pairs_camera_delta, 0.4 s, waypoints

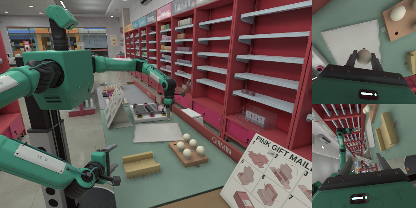R -171 213 772, 30 -14 94, 1 99 14, 74. L 90 73 1272, 2 95 30, -32 29 -90, 43. Base. Camera 618, -2 -95 -30

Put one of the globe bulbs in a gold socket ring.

R: position x=+0 y=+0 z=+0 | L: position x=-18 y=-36 z=+125 rotation rx=-0.6 ry=-24.0 rz=-7.4 grip=-5 | base forward=+0 left=+0 turn_left=+0.0
